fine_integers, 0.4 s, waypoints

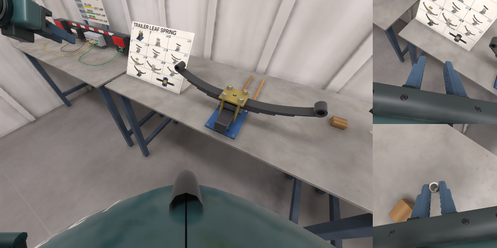R 461 -741 76, 22 -52 -82, -94 -33 -5, 16. L 544 335 351, 74 -14 -66, -18 -98 0, 32. Base. Head 0 48. Camera 108 0 484, 67 0 -74, 0 -100 0
46105,-74080,7563,22166,-16027,7335,1627,54368,33451,35063,27777,-2577,12661,3220,0,0,0,-15,8386

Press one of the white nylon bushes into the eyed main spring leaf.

47907,-64796,12984,25015,-19164,4837,0,54358,33457,35065,27775,-2578,12661,3220,52,-2,4,-17,8363
